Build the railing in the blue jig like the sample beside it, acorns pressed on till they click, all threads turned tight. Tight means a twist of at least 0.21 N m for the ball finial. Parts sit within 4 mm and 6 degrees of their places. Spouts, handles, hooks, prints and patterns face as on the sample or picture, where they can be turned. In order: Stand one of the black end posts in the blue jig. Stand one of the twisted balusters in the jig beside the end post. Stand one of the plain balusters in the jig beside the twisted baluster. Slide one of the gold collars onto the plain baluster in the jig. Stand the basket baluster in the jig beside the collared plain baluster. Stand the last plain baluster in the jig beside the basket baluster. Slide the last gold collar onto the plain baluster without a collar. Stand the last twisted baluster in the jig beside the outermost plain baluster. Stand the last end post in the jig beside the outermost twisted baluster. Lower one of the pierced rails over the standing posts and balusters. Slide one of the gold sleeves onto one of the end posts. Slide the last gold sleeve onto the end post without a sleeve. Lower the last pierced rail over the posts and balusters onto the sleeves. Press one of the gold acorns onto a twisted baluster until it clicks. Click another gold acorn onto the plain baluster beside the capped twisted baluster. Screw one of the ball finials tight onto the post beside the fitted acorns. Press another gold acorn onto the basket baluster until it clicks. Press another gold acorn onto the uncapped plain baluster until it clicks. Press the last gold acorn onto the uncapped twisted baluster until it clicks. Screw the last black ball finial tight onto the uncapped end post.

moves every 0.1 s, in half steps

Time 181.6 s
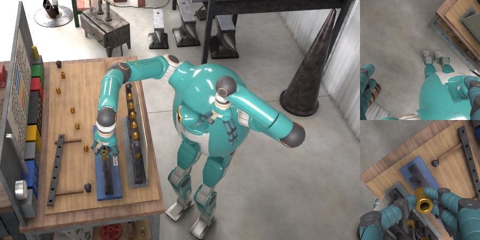C547 R449827504491599505407490534008t500489642i512513645m488514645e458780575 L557793511500600500423500564126t500575645i512426647m488426647e619769488

R500534500
R500540502
R500544500
R500540500
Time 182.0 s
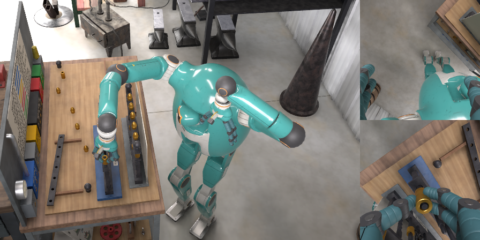C547 R449835504491599505407490534008t500488643i512513644m488514645e455784576 L557793511500600500423500564126t500575645i512426647m488426647e619769488

R500532500
R500522500e498502502
hold
R500502500
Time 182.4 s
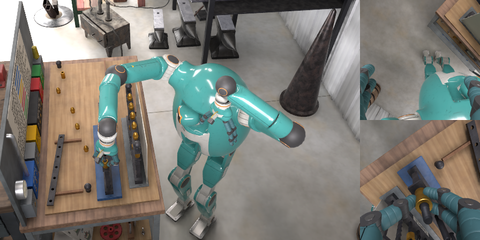C547 R449840504491599505407490534008t500488643i512513644m488514645e454785576 L557793511500600500423500564126t500575645i512426647m488426647e619769488

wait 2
Rt500517492i500484493m500481491
Rt500499500i500499500m500499500
Rt500499500i500501500m500501500
Rt500498500i500502500m500502500
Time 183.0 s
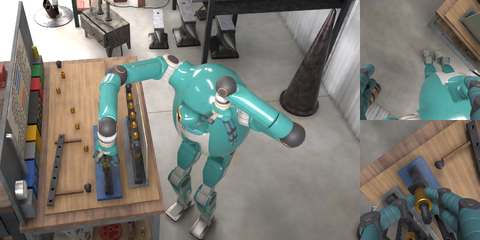C547 R449840504491599505407490534011t500486643i512514645m488515645e454785576 L557793511500600500423500564126t500575645i512426647m488426647e619769488

hold
R500500500
hold
hold
Rt500501499
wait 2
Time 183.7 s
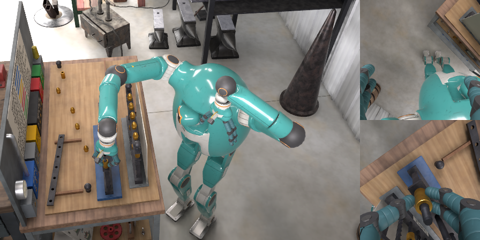C547 R449840504491599505407490534014t500485643i512515645m488517645e454785576 L557793511500600500423500564126t500575645i512426647m488426647e619769488

R500492500t500491501i500510500m500509500
R500484500t500477502i500523501m500521501
R500470500t500478502i500521501
R500458500t500486501i500513501m500512501
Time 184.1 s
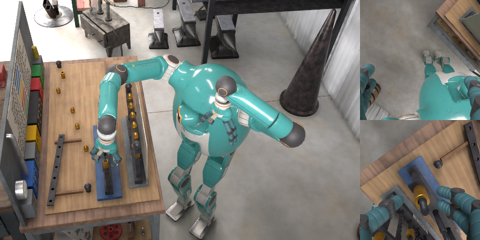C547 R449835504491599505407490534053t500465645i512534646m488535646e455784576 L557793511500600500423500564126t500575645i512426647m488426647e619769488

R500448500i500504500m500503500
R498446504
R487450517498502498500
R473462532498504498500
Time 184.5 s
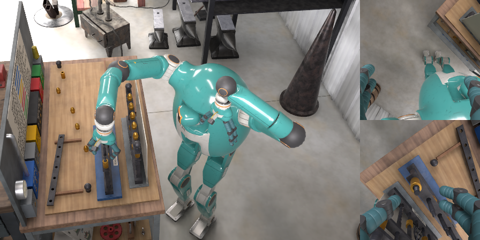C547 R447824507492600504407491535056t500463645i512536646m488536646e457779577 L558793510500600500423500564126t500575645i512426647m488426647e619769488

R454476551496506498500
R439490566494508498500
R430498577494510498500
R430500579494508498500
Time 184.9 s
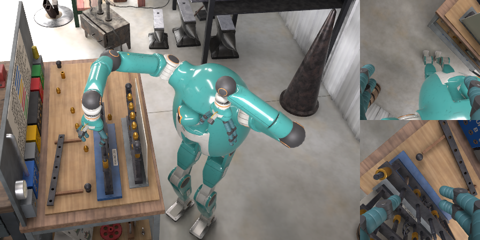C547 R434822521493600500409494541056t500463645i512536646m488536646e447778592 L557793511500600500423500564126t500575645i512426647m488426647e619769488

R430500579494508496500e461502585
R430502581494510496500e468502584
R430500581492510497500e472504580
R428502581494510498500e478508577
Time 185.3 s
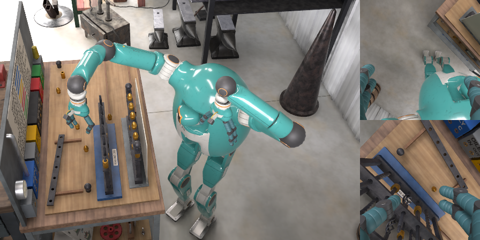C547 R418822539496600495412499548056t500463645i512536646m488536646e439778610 L557793511500600500423500564126t500575645i512426647m488426647e619769488

R428498581494510498500
R430502579494508496500
R430502581494508496500
R430500581494510498500
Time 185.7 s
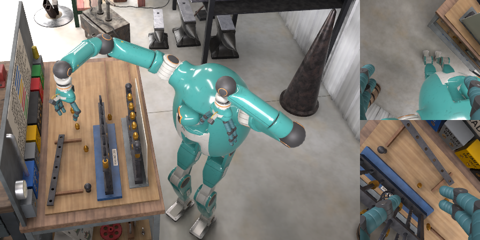C547 R402822556498600491416504553056t500463645i512536646m488536646e436781625 L557793511500600500423500564126t500575645i512426647m488426647e620769488

R428500581494510498500
R430502581494508498500
R430502581494510498500
R430500579494510498500
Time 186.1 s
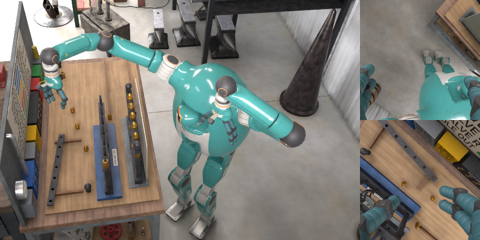C547 R387823573500599485420508559056t500463645i512536646m488536646e435784635 L557793511500600500423500564126t500575645i512426647m488426647e620769488

R430500581494510498500
R432502581494508498500
R436506581494510498500
R444510582496512498500
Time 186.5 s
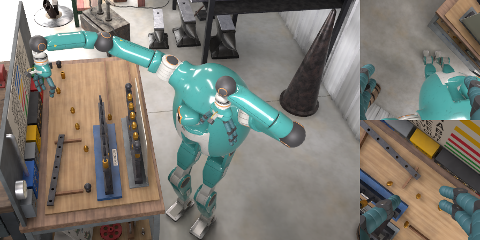C547 R372823591501598480425513565056t500463645i512536646m488536646e434787637 L557793511500600500423500564126t500575645i512426647m488426647e620769488

R457520585498514500500e502506522
R471530586500516504500
R485538593502520506500
R493548596502522504500
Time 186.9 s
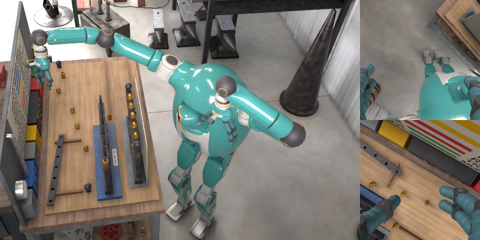C547 R366829608497598480432512573056t500463645i512536646m488536646e435789647 L557793511500600500423500564126t500575645i512426647m488426647e620769488

R497548594502522504500
R497548592504522504500
R497548592504522506500
R497548592504522506500
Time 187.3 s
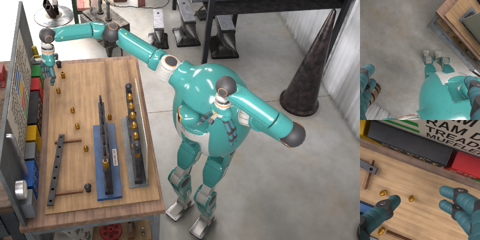C547 R365842631489598484447508584056t500463645i512536646m488536646e441792663 L557793510500600500423500564126t500575645i512426647m488426647e620769488

R497548594502522504500
R497548594502522504500
R497548594504522504500
R499548594504522506500
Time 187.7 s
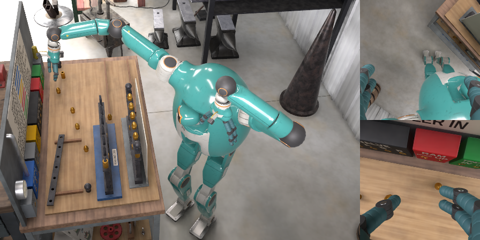C547 R364851650485598487460506592056t500463645i512536646m488536646e446793673 L557793511500600500423500564126t500575645i512426647m488426647e620769488

R497548592502522506500
R497548592502522504500
R497548592504522504500
R497548594504520506500
